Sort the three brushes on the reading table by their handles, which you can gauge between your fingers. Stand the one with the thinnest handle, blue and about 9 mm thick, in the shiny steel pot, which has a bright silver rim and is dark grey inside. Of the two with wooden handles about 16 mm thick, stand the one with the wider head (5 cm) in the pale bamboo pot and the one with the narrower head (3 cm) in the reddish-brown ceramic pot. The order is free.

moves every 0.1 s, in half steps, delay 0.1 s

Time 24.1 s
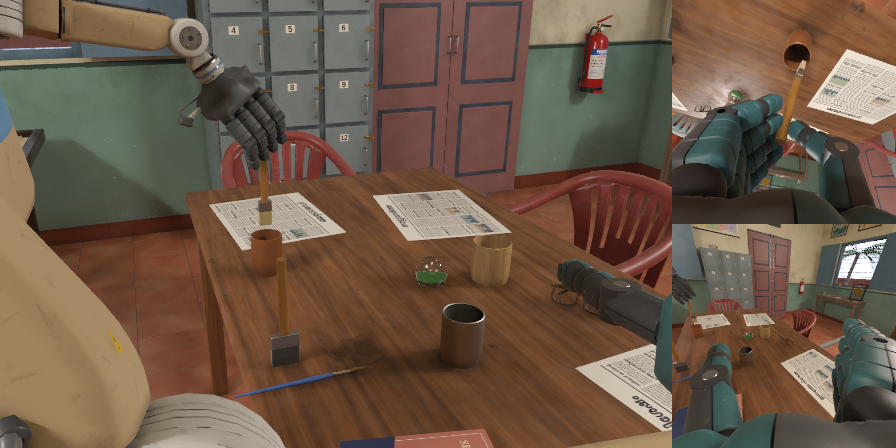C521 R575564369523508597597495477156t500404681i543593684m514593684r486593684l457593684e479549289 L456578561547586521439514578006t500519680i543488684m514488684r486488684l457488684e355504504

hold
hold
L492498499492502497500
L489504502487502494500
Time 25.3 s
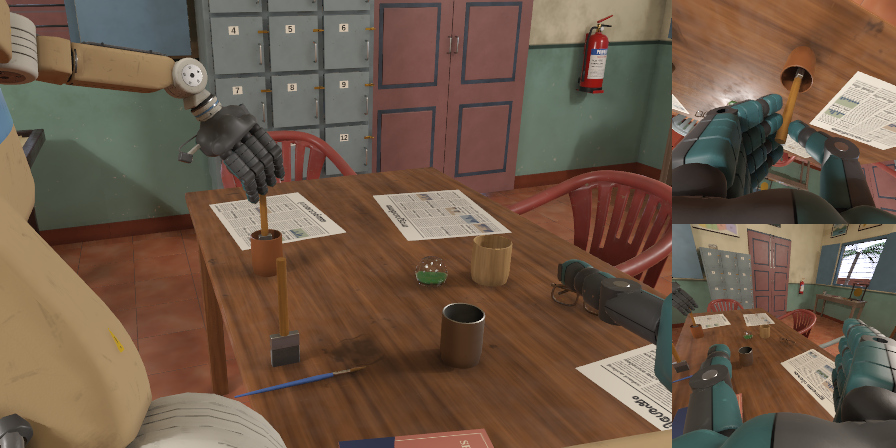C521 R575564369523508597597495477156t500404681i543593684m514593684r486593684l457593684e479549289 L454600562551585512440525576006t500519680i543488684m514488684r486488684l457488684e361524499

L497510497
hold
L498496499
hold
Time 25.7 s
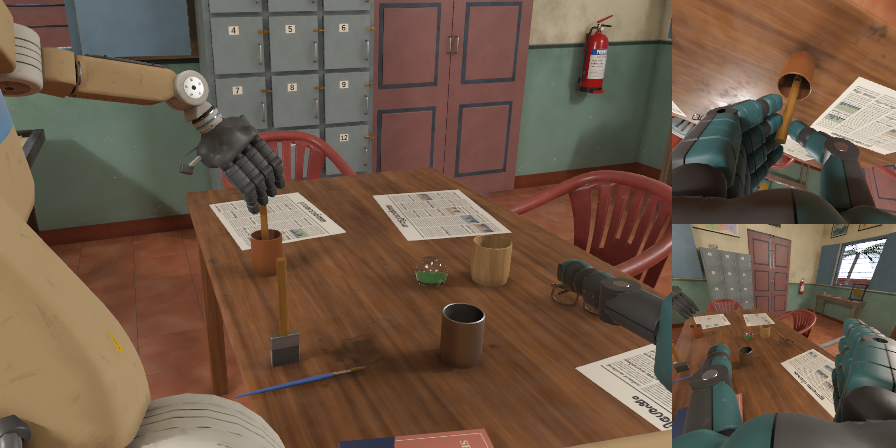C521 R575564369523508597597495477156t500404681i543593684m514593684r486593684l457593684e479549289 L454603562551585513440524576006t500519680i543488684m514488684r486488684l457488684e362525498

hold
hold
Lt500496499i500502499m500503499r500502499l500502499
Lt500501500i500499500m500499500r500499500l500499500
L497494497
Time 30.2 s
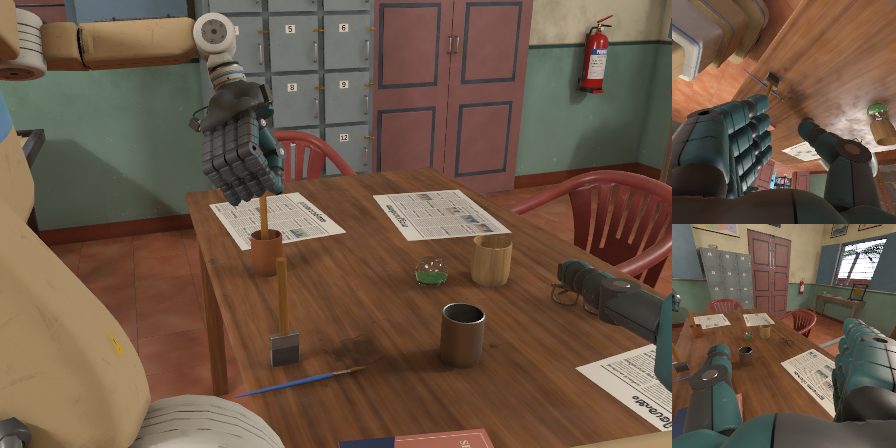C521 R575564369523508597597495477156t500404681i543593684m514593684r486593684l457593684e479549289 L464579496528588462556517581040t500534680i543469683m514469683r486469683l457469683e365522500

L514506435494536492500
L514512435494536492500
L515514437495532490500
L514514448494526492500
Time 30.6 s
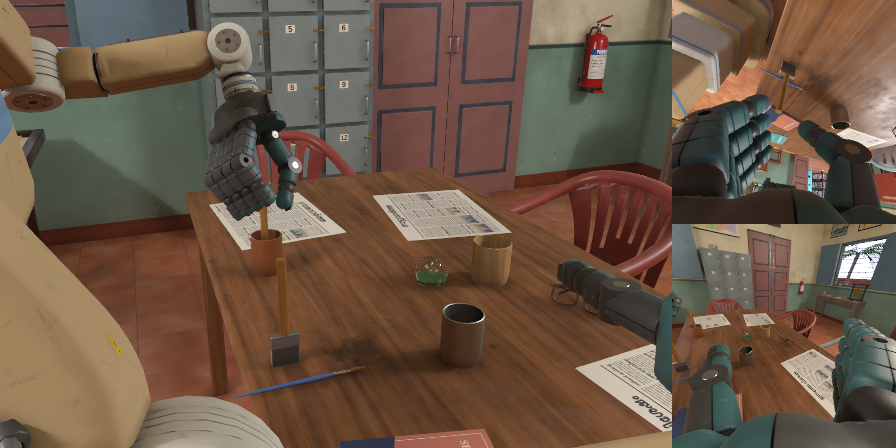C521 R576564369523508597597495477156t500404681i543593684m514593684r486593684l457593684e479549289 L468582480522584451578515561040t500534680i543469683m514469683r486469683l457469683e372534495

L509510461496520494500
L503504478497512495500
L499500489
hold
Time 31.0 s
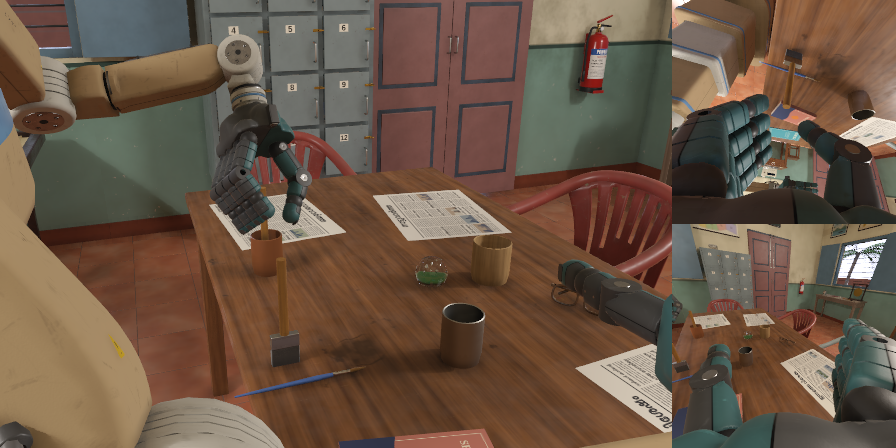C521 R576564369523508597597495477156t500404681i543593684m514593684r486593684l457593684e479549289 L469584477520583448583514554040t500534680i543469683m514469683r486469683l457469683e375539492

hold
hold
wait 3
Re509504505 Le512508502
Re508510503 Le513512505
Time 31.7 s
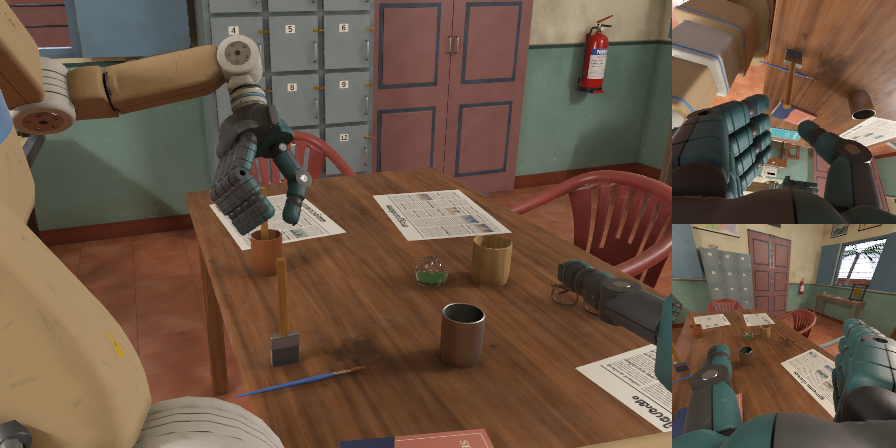C521 R575564369523508597597495477156t500404681i543593684m514593684r486593684l457593684e479550289 L469584477520583448583514554040t500534680i543469683m514469683r486469683l457469683e375539492

Re508512501 L499494497e513512506
Re508512501 Le513512506
R497496497e508516501 Le512514508
Re508518501 Le512516508
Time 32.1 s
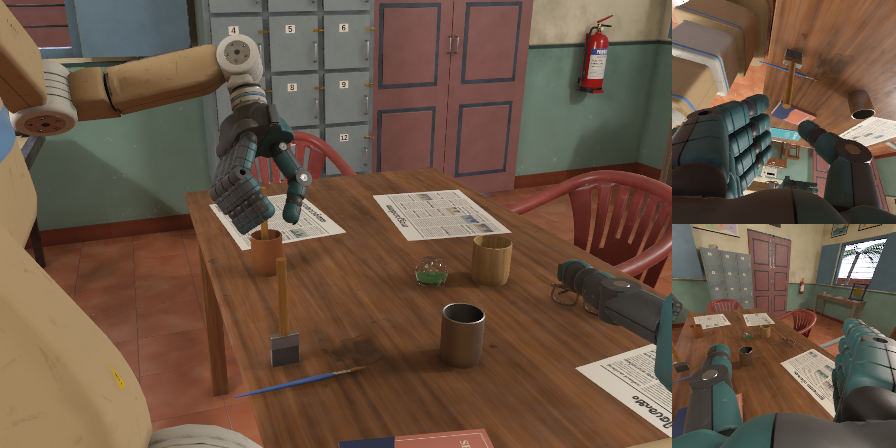C521 R575564369523508597597495477156t500404681i543593684m514593684r486593684l457593684e479554288 L469584476520583448583514555040t500534680i543469683m514469683r486469683l457469683e375540494

Re509520499 L496496499e511516510
Re509522499 Le511518510
Re510526497 Le513518513
Re511528498 Le513520513
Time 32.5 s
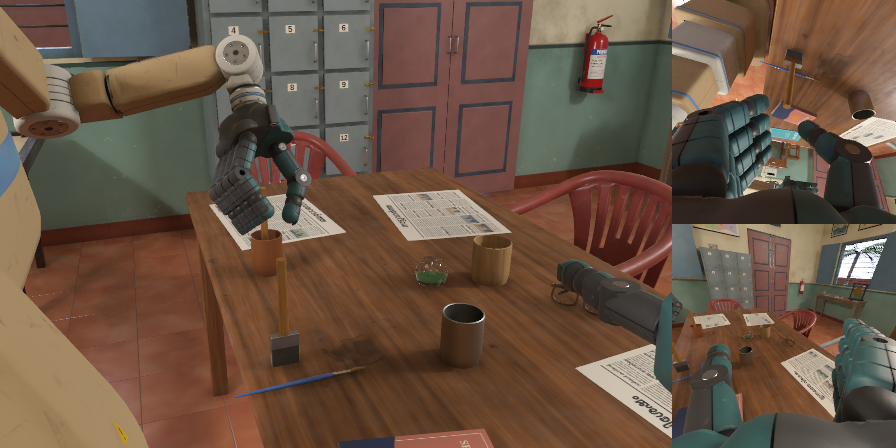C521 R575564369523508597597495477156t500404681i543593684m514593684r486593684l457593684e479560286 L469584477520583448583514555040t500534680i543469683m514469683r486469683l457469683e374542497

Re511528498 Le513520513
Re511528498 Le513518513
Re513528498 L497494497e513520513
R497494497e513528498 Le513520513
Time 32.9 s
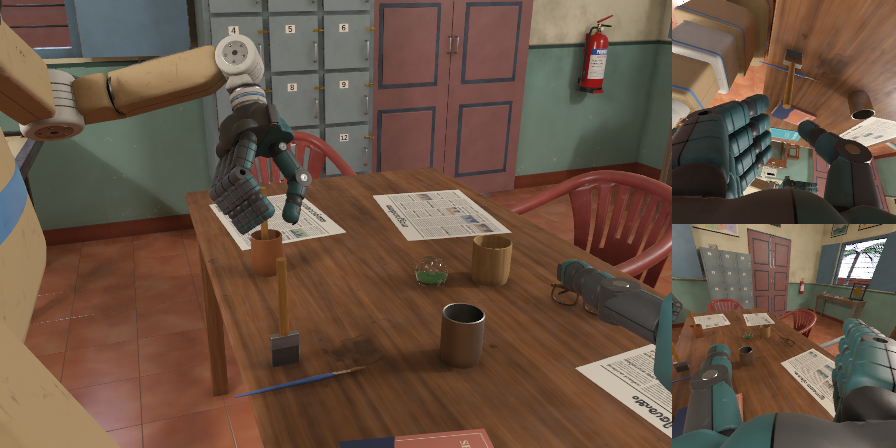C521 R576564369524508597597495477156t500404681i543593684m514593684r486593684l457593684e480567284 L469584477520583448583514555040t500534680i543469683m514469683r486469683l457469683e374544501

Re513528498 L497496497e513520511
Re515528499 Le513520511
Re515528499 Le513520511
Re515528499 Le513520511
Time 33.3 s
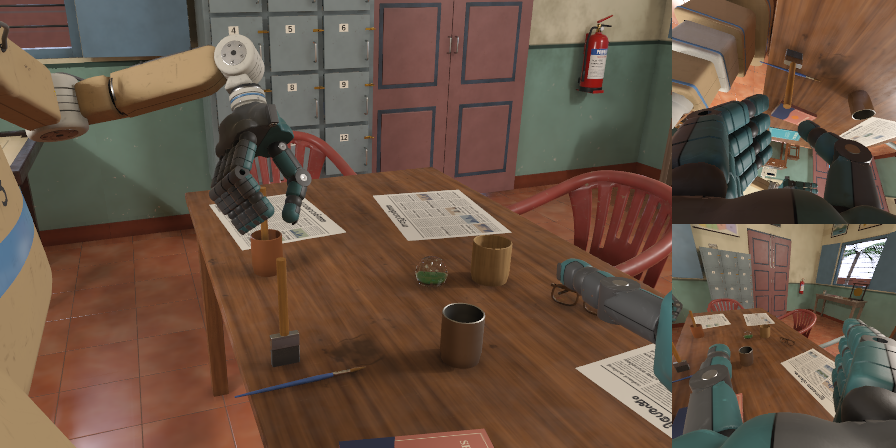C521 R575564369523508597597495477156t500404681i543593684m514593684r486593684l457593684e482573281 L469584477520583448583514555040t500534680i543469683m514469683r486469683l457469683e374546504

Re515528499 Le514520509
R497498497e515528499 Le514520509
Re517526499 Le514520509
Re517526499 Le515520507
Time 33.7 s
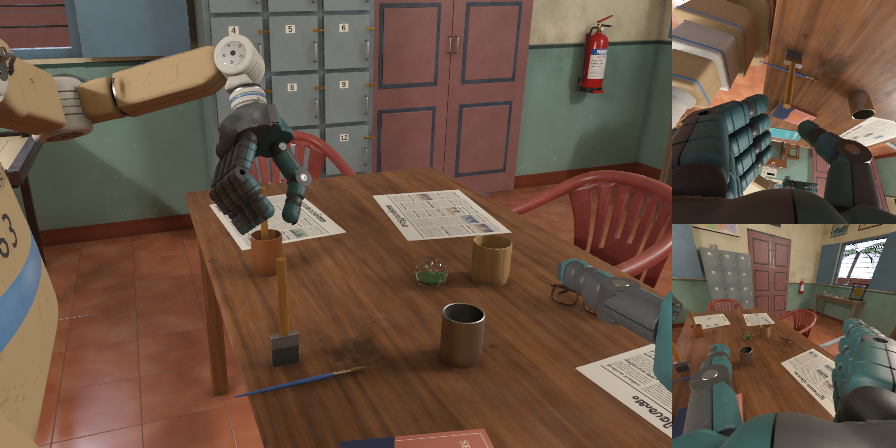C521 R575564369524508597597495477156t500404681i543593684m514593684r486593684l457593684e484580279 L469584477520583448583514555040t500534680i543469683m514469683r486469683l457469683e375547507

Re517524499 Le512522508
Re516524501 Le515520507
Re516524501 Le513522506
Re518524502 Le513522505
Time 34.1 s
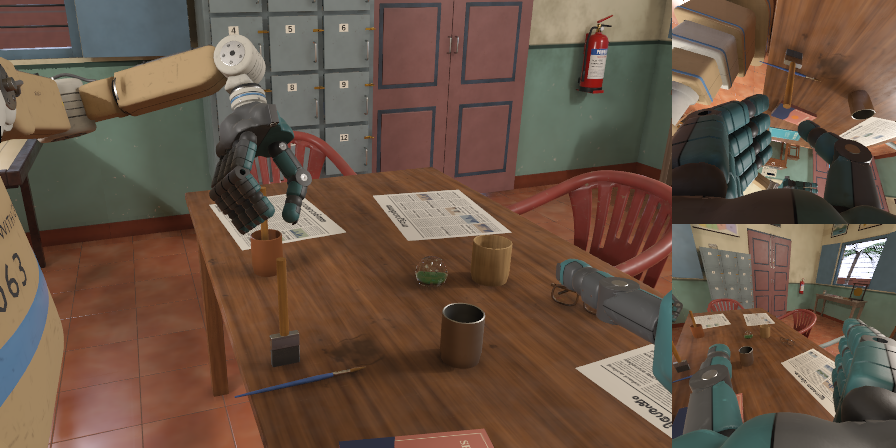C521 R575564369524508597597495477156t500404681i543593684m514593684r486593684l457593684e486585277 L469584477520583448583514555040t500534680i543469683m514469683r486469683l457469683e375548509

Re518524502 Le513522506
R497498497e518524502 L495498496e515524505
Re518524502 Le514524503
Re518522502
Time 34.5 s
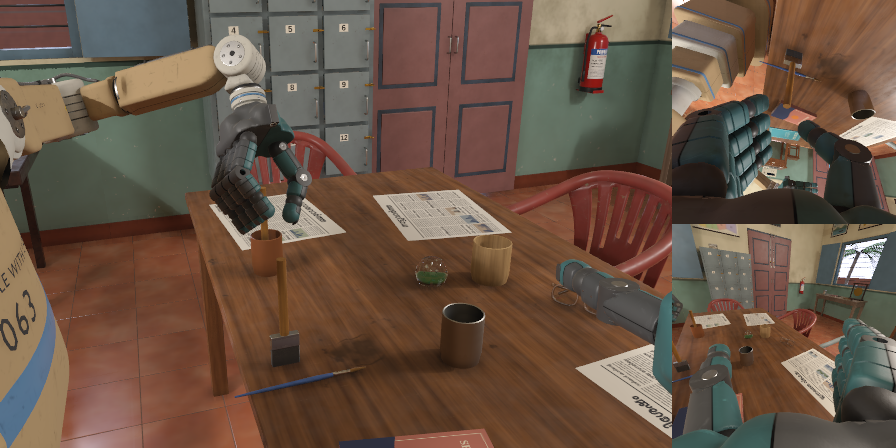C521 R575564369524508597597495477156t500404681i543593684m514593684r486593684l457593684e489591276 L469584476520583448583514554040t500534680i543469683m514469683r486469683l457469683e375548511

R499498497e516518503 L496496499e516526503
Re513514506 Le516528501
Re513510506 Le514526503
hold
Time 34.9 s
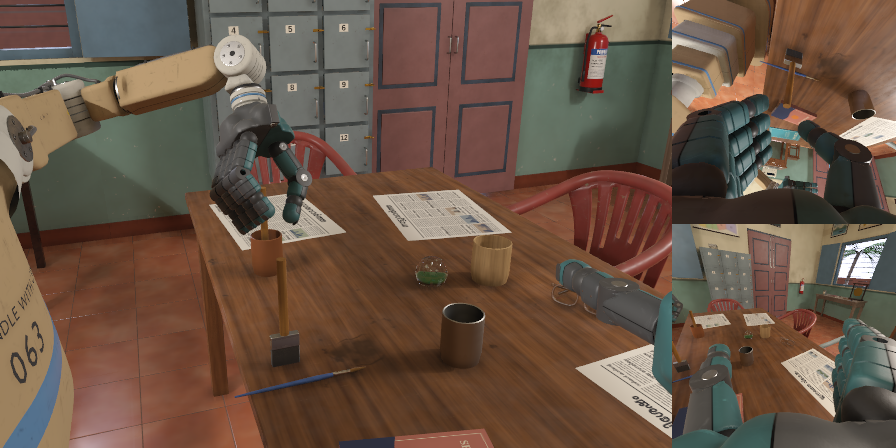C521 R575564369524508597597495477156t500404681i543593684m514593684r486593684l457593684e491594275 L469584477520583448583514555040t500534680i543469683m514469683r486469683l457469683e375549511

R497500497e510508508
Re510510508 L494500498
hold
hold
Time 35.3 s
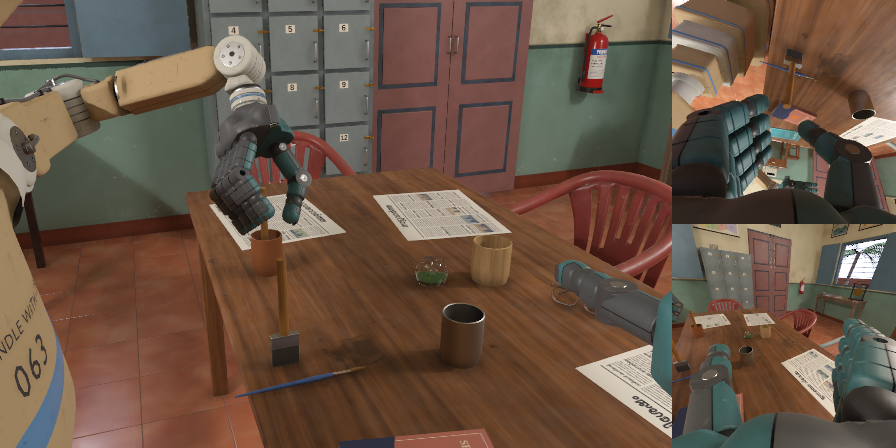C521 R575564369524508597597495477156t500404681i543593684m514593684r486593684l457593684e492595274 L469584477520583448583514555040t500534680i543469683m514469683r486469683l457469683e375548511

hold
hold
L498522489
L503550480
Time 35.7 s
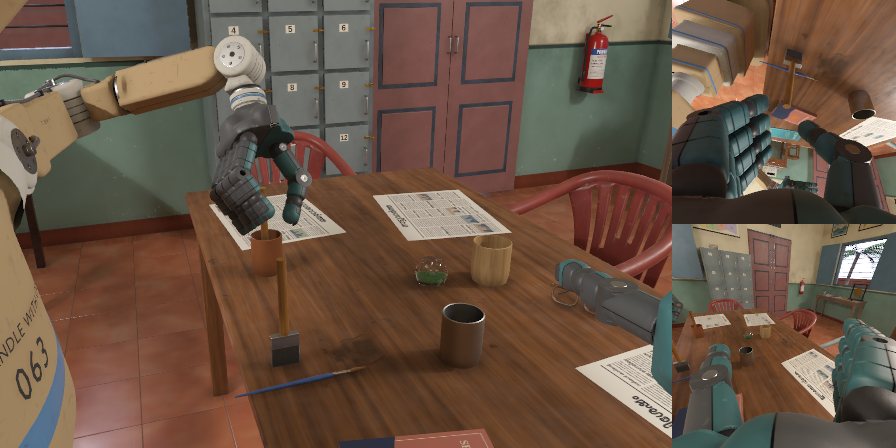C521 R575564369524508597597495477156t500404681i543593684m514593684r486593684l457593684e492595274 L469584477521583448583514555040t500534680i543469683m514469683r486469683l457469683e375550511

L507570473
L508574471500500500500
L505564474
L502546482502500501500
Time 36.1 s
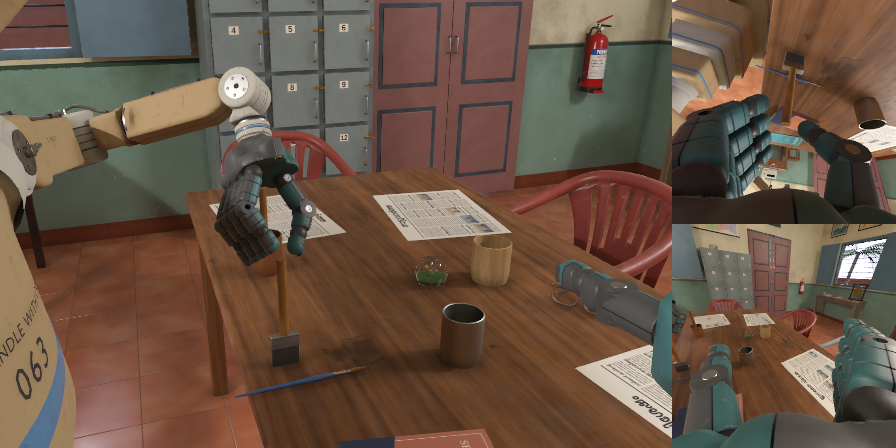C521 R575564370524508597597495477156t500404681i543593684m514593684r486593684l457593684e492595274 L472600471520582447583514554040t500534680i543469683m514469683r486469683l457469683e378568509

L499524489
L498508493
hold
hold
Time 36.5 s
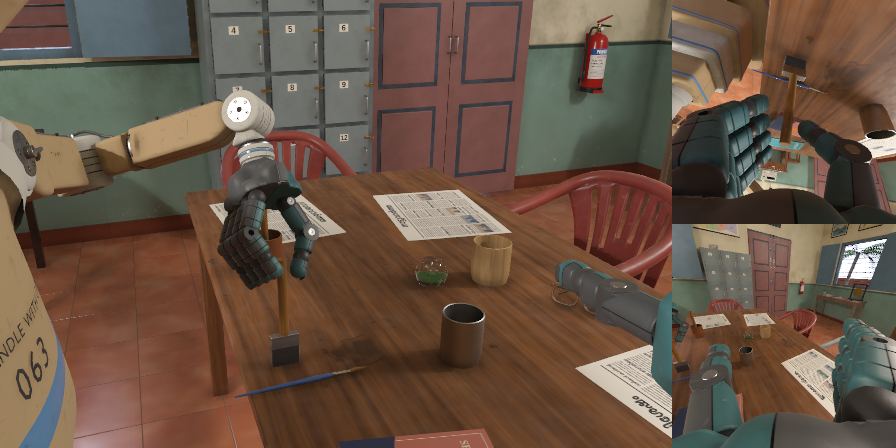C521 R575564369524508597597495477156t500404681i543593684m514593684r486593684l457593684e492595274 L472605469520583448583514554040t500534680i543469683m514469683r486469683l457469683e379573508

hold
L498496499t500495500i500504500m500504500r500504500l500504500
hold
L498498499t500495500i500504500m500504500r500504500l500504500
Lt500495500i500504500m500504500r500504500l500504500
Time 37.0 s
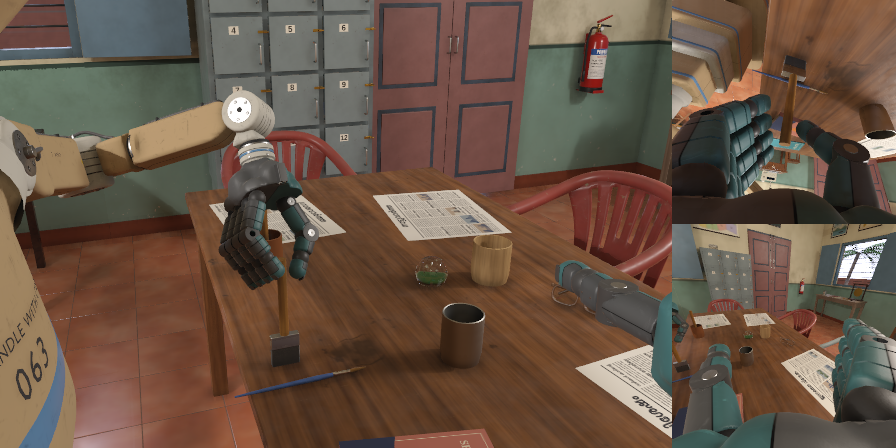C521 R575564369524508597597495477156t500404681i543593684m514593684r486593684l457593684e492595274 L472605469520583448583514554032t500531680i543473683m514473683r486473683l457473683e379573508

Lt500495500i500504500m500504500r500504500l500504500
Lt500495500i500504500m500504500r500504500l500504500
Lt500495500i500504500m500504500r500504500l500504500
Lt500495500i500504500m500504500r500504500l500504500
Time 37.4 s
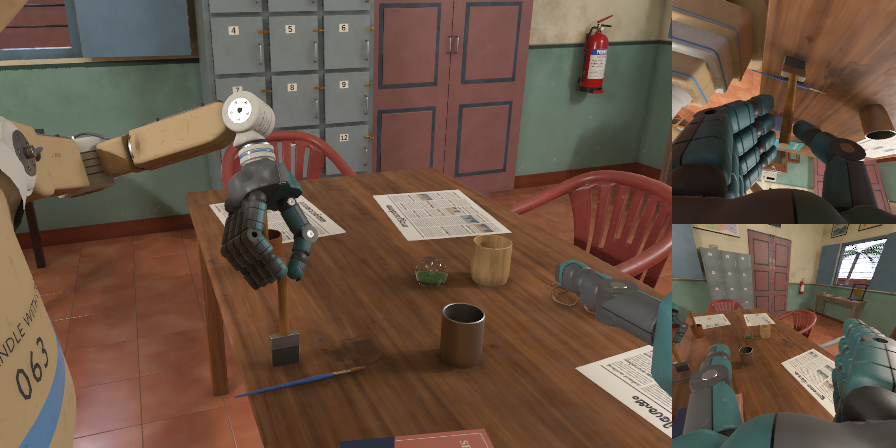C521 R575564369524508597597495477156t500404681i543593684m514593684r486593684l457593684e492595274 L472606469520583448583514554022t500526680i543477683m514477683r486477683l457477683e379573508

Lt500495500i500504500m500504500r500504500l500504500
Lt500495500i500504500m500504500r500504500l500504500
Lt500495500i500504500m500504500r500504500l500504500
Lt500495500i500504500m500504500r500504500l500504500
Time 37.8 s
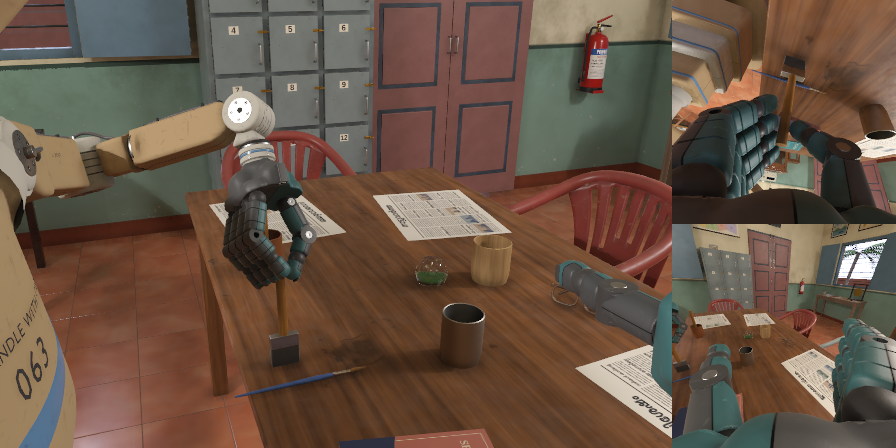C521 R575564369524508597597495477156t500404681i543593684m514593684r486593684l457593684e492595274 L472606469520583448583514554013t500521680i543482683m514482683r486482683l457482683e379573508

Lt500495500i500504500m500504500r500504500l500504500
Lt500500499i500504500m500499500r500504500l500504500
Lt500501499i500504500r500504500l500504500
Li500505500r500505500l500505500
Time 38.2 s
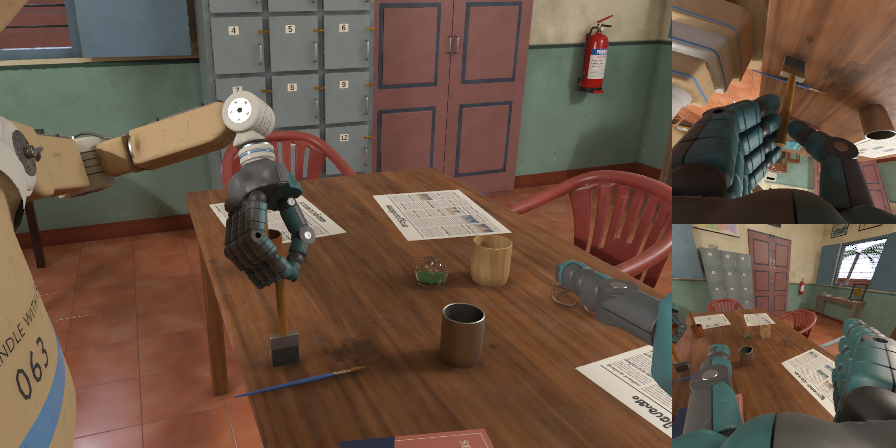C521 R575564369524508597597495477156t500404681i543593684m514593684r486593684l457593684e492595274 L472606469520583448583514554009t500520680i543485683m514485683r486485683l457485683e379573508

Lm500497500
Li500505500r500505500l500505500
Lt500499500i500505500r500505500l500505500
Lt500499500i500505500r500505500l500505500
Li500505500r500505500l500505500
Lt500497499i500501499m500501499r500501499l500501499
Lt500494498i500502499m500502499r500502499l500502499
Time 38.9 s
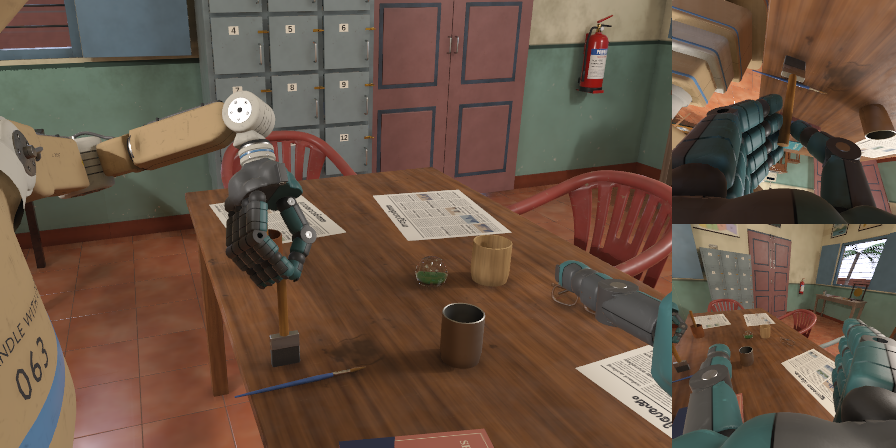C521 R575564369524508597597495477156t500404681i543593684m514593684r486593684l457593684e492595274 L472605469520583448583514554009t500522681i543488684m514488684r486488684l457488684e379573508

Lt500490496i500504498m500503498r500504498l500504498
hold
L498496499
Lm500503499
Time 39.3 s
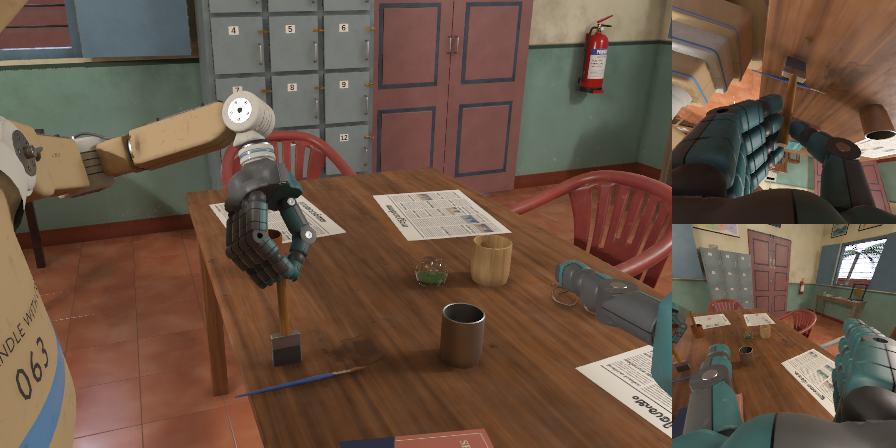C521 R575564369524508597597495477156t500404681i543593684m514593684r486593684l457593684e492595274 L472606469520583448583514554006t500521680i543488683m514488683r486488683l457488683e379573508

hold
hold
hold
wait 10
L498486499
